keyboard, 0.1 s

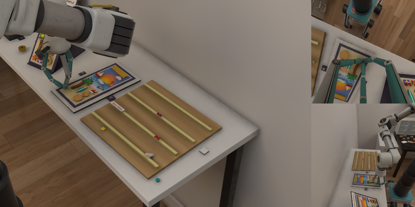R -303 892 1145, 0 100 0, -55 0 84, 5, tips 0 -9 198, 7 4 198, -8 5 199. Base. Camera 925, 0 65 76, 100 0 0

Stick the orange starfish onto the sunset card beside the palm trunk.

> f2 x5
